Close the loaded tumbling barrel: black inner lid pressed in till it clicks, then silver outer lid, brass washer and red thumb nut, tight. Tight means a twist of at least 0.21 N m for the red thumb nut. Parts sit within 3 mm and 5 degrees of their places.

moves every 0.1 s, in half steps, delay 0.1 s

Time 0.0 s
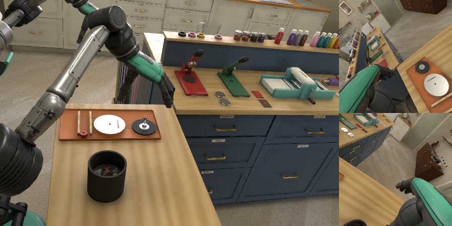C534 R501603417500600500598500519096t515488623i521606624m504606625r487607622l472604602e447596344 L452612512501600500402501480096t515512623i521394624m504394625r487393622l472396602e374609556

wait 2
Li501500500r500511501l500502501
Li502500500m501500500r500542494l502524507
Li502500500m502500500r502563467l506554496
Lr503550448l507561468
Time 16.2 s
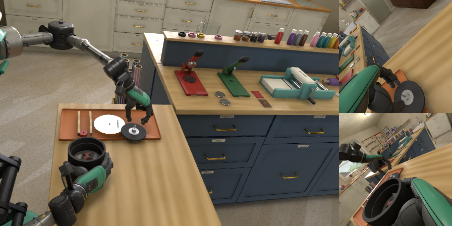C534 R464673427457526587590500544096t515486622i521611621m504608625r487608621l472602603e396670322 L498669484495600501401495486035t515478624i523428626m506428625r490460566l479461560e413623539

L495540502499498502500
L495542502
L496536500500500500500
L496528500
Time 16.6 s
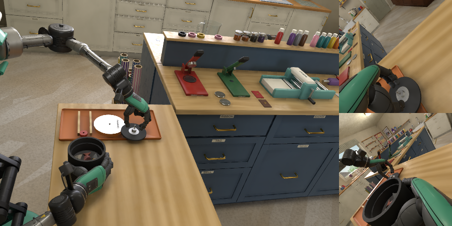C534 R464673427457526587590500544096t515486622i521611621m504608625r488608621l472602603e396670322 L497677485494600501401494486035t515479624i523428626m506428625r490460566l479461560e413626539

L497514501
hold
L500500500
hold
Lt500497500i500504500m500503500
Lt500495500i500506500m500505500
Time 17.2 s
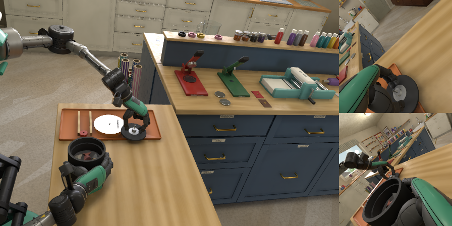C534 R464673427457526587590500544096t515486622i521611621m504608625r488608621l472602603e396670322 L496680485494600501401494486035t515479624i523428626m506428625r490460566l479461560e412628539

Lt500495500i500506500m500505500
Lt500496500i500506500m500500499
Lt500496500i500506500m500498500
Lt500496500i500506499
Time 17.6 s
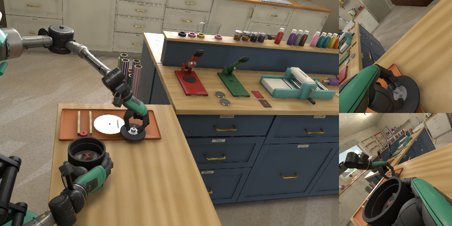C534 R464673427457526587590500544096t515486622i521611621m504608625r487608621l472602603e396670322 L496680485494600501401494486025t515473624i523435626m506432625r490460566l479461560e412628539

Lt500496500i500501499
Lt500496500
Lt500498499i500503499m500502499
Lt501494498i500505499m500504499r500500498l500500498
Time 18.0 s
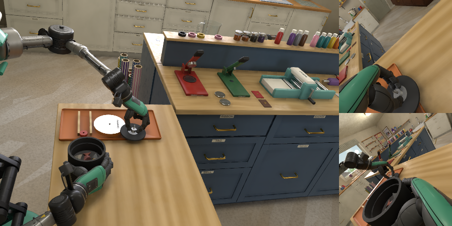C534 R464673427457526587590500544096t515486622i521611621m504608625r487608621l472602603e396670322 L496680485494600501401494486020t515469624i523438625m506430625r490460566l479461560e412628539

Lt501492497i499506499m500505498r500500497
Lm500504499l501500497
L499496502t500498499i499503499m500501500r500500497
L499484502t501500500i500503499m500499501r500500497l501499498
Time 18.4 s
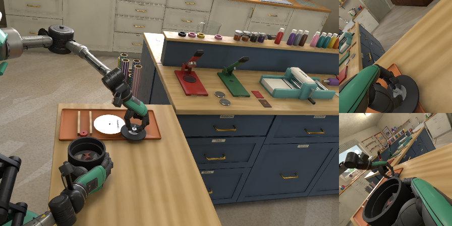C534 R464673427457526587590500544096t515486622i521611621m504608625r487608621l472602603e396670322 L496680485494600501401494486014t515467623i523440625m506435624r490460563l479461557e412628539

L498468499l500500498
L495448491t501498500r500499498l500499498e505476498
L489434480t500496500e505468498
L474430457t500495499m500501500r499499499l500499499
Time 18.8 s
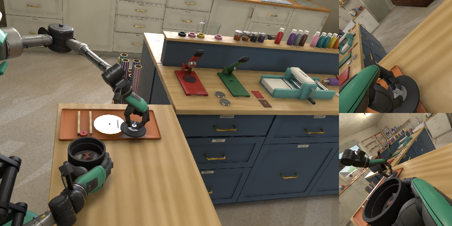C534 R464673427457526587590500544096t515486622i521611621m504608625r488608621l472602603e396670322 L496674484494600501401494486016t515469624i524441625m506434625r490459560l479460555e412625540

L463434437499502497500t501494498i499504499r499499498l500499498
L455438425t501494498m500502499
L454438423t501494498i499506498r500499498l500499498
L455442421501500498500t501493498m500502499r500499498
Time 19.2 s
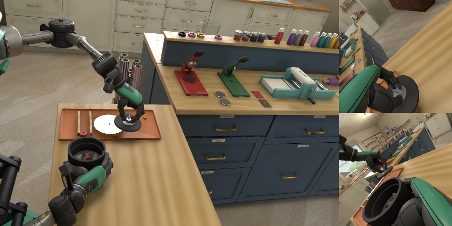C534 R464673427457526587590500544096t515486622i521611621m504608625r487608621l472602603e396670322 L489660472496600501401496487014t515467623i524440625m506435624r490458558l478459553e415620537

L453448420l500500499e530468463
L448458416499502497500t502493498i499507498e532472459
L447468413e533472451
L446484409500502500500i498507498
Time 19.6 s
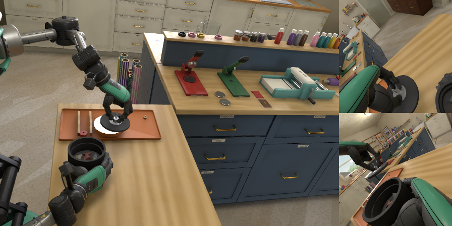C534 R464673427457526587590500544096t515486622i521611621m504608625r487608621l472602603e396670322 L479649455498600501401498487012t514466623i524441625m506437623r490457556l478458551e422614529

L446494409499502497500m500501500
L447508413t503493498i498507498
L454514423r500499499
L466522445500502500500
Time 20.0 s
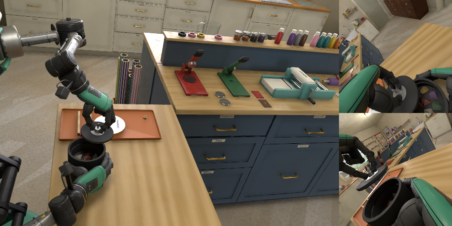C534 R464673427457526587590500544096t515486622i521611621m504608625r487608621l472602603e396670322 L468648435499600500401499488012t514466623i524441625m506438623r490457556l478458551e429611517

L481524468
L492516488
hold
hold
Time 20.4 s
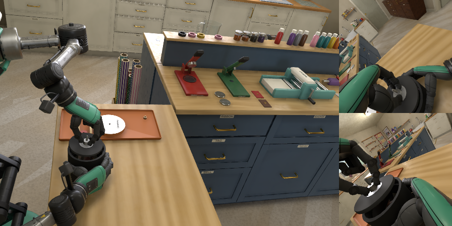C534 R464673427457526587590500544096t515486622i521611621m504608625r487608621l472602603e396670322 L464653427500600500401500489012t515466623i524441625m506438623r490457556l478458551e433612510

hold
L499502502497500501500
L501504503
L502504505497500503500
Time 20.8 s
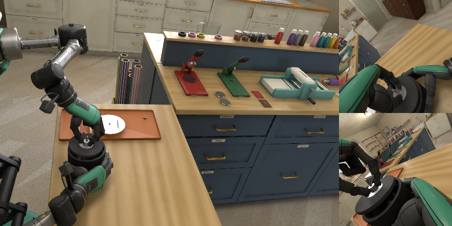C534 R464673427457526587590500544096t515486622i521611621m504608625r487608621l472602603e396670322 L464653427499600499401499489012t515466623i524441625m506438623r490457556l478458551e432612510

L502506505497500503500
L501508503i499508497
L499510502
L502510501
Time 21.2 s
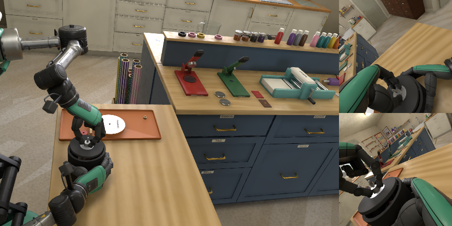C534 R464673427457526587590500544096t515486622i521611621m504608625r487608621l472602603e396670322 L464655428498600498401497489012t515466623i524441625m506438623r490457556l478458551e432614511

L504508502
L502506501500500494500
L497506501500500489500e498494504
L494508500501500487500
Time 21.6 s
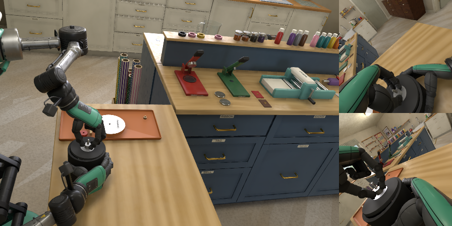C534 R464673427457526587590500544096t515486622i521611621m504608625r487608621l472602603e396670322 L464657428500600498401500489011t515467623i524442625m506438623r490457556l478458551e432615512

L494508500501500487500
L496512498501500492500
L498514499
L498510499501500498500
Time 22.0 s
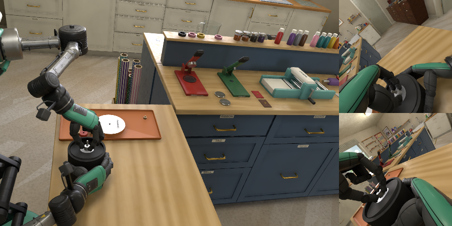C534 R464673427457526587590500544096t515486622i521611621m504608625r487608621l472602603e396670322 L464659428508600498401508489011t515467623i524443624m506438624r490457556l478458551e432614512

hold
hold
L500494500
L500480500500500500500
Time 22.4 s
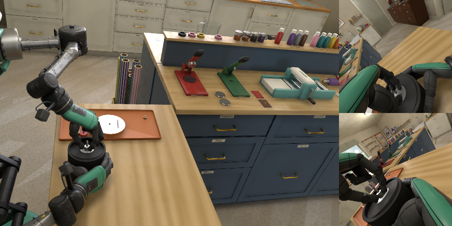C534 R464673427457526587590500544096t515486622i521611621m504608625r487608621l472602603e396670322 L464659428509600498401508489011t515466623i524443625m506438624r490457556l478458551e432615512

L500466500
L497466501
L499478502
hold
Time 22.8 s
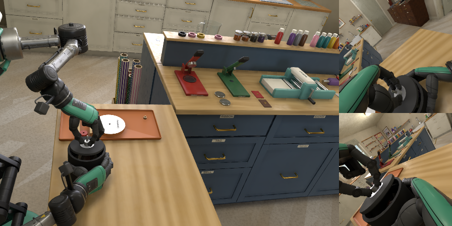C534 R464673427457526587590500544096t515486622i521611621m504608625r488608621l472602603e396670322 L464653428509600498401509489011t515466623i524443625m506438624r490457556l478458551e432613512

L500498500
hold
Lt503493499i498507498m500501500
L500500500502500501500
L500500500505500504500
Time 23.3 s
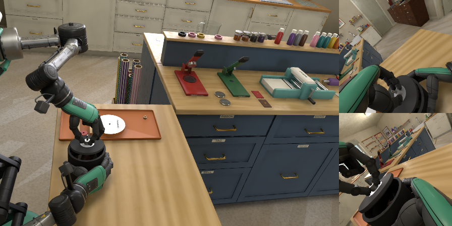C534 R464673427457526587590500544096t515486622i521611621m504608625r488608621l472602603e396670322 L464653428509600498401508489011t515466624i524443625m506438624r490457556l478458551e432612512

L500500500506500507500t503491498i499508498m500502500
L501500498506500507500
L501500498507500505500
L501500498507500505500t502490498i498509497m500503499
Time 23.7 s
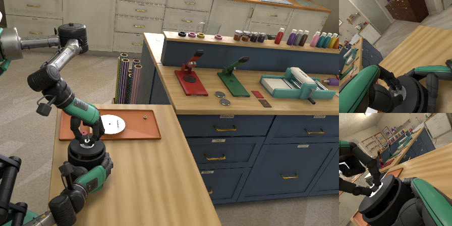C534 R464673427457526587590500544096t515486622i521611621m504608625r488608621l472602603e396670322 L464653428504600503401505489010t516466624i524443626m506438624r490457556l478458551e433612510

L500502500507500505500
L498502499506500507500e502490490
L501500498506500507500
L501500498507500505500e500476485
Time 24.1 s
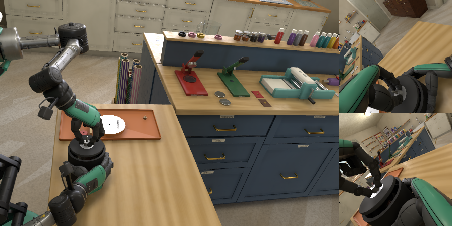C534 R464673427457526587590500544096t515486622i521611621m504608625r488608621l472602603e396670322 L464654427500600507401501489010t516466625i524444626m506439624r490457556l478458551e433611507

L501502498507500505500e499474487
L500502500507500505500t502489497i498509497e499478487
L500506500
L500508500
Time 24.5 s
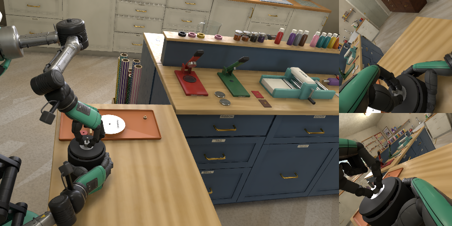C534 R464673427457526587590500544096t515486622i521611621m504608625r488608621l472602603e396670322 L464654427496599512401498489010t516466625i524444626m506439624r490457556l478458551e433606504

L502510501
L504508502
L502506501500500496500
L496506500500500489500
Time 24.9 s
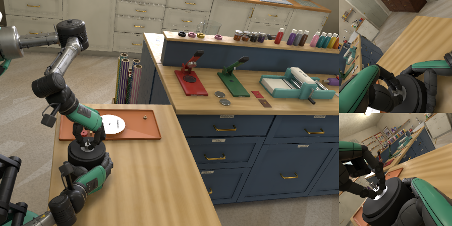C534 R464673427457526587590500544096t515486622i521611621m504608625r488608621l472602603e396670322 L465656427497599512401498489010t516467625i524444626m506439624r490457556l478458551e433607504

L494508500502502486500
L494510500501502487500
L496512500501500492500
L497512501
